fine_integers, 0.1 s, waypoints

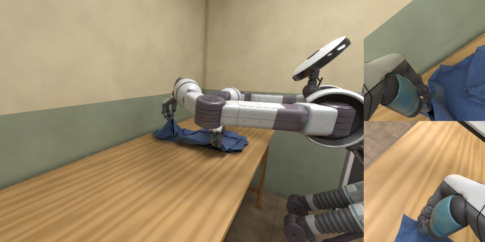R 556 214 90, -1 -26 -97, 2 97 -26, 0, tips 20 48 154, 28 65 156, 6 64 154. L 948 151 175, 0 1 -100, -100 0 0, 0, tips 22 -49 154, 30 -67 156, 6 -63 153. Base. Camera 205 1107 454, 54 -80 -24, -83 -56 0
55634,21393,9038,-358,-31108,4102,0,2010,4790,15406,2796,6540,15559,552,6351,15389,94783,15138,17487,-22118,22183,95,0,2169,-4870,15425,3045,-6664,15551,621,-6255,15324,0,0,0

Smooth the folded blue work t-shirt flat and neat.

55605,21464,9045,-371,-31155,3982,0,2349,7152,14543,2846,4767,14857,664,5880,15073,94802,15149,17588,-22115,22187,36,0,2359,-7210,14547,2914,-5065,14917,653,-5925,15148,4,-24,-1
